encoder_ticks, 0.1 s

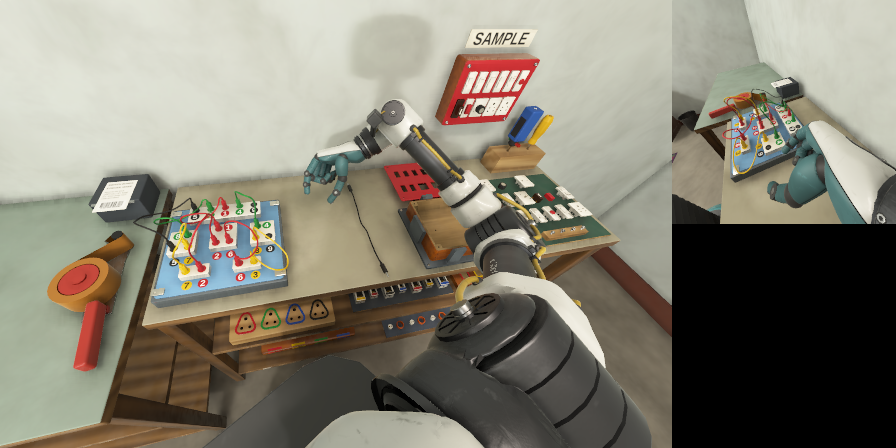R joints 24 60 101 109 -81 7, 451 -308 165, -31 62 -72, 90 44 0, 29, tips 15 16 125, 15 77 126, 6 43 74, -10 40 66, -21 39 59. Torso joints 284. Base. Head -38 46. Camera 95 -54 578, 48 -42 -77, -61 -79 5
2316,2732,3201,3284,1127,2123,29,15,16,125,15,77,126,6,43,74,-10,40,66,-21,39,59,284,0,0,2048,1616,2573

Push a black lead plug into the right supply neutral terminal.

2337,2720,3162,3238,1109,2015,13,15,28,125,15,65,125,6,43,74,-10,40,66,-21,39,60,284,0,0,2048,1616,2573
